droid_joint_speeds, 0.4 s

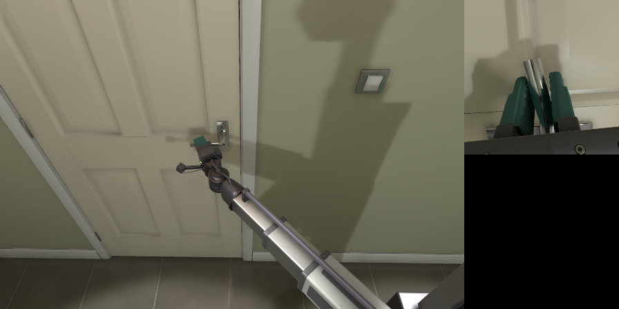R joints 49 123 123 -88 -17 -6, 548 -652 1018, 41 -91 -1, 8 3 100, 20. Torso joints 548. Base. Camera 393 168 1837, 4 -68 -73, -100 -2 -3

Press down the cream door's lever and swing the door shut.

[0.00, -0.001, -0.001, -0.11, -0.01, 0.16, 0.63, 0.001, 0.000, 0.000, -0.003]
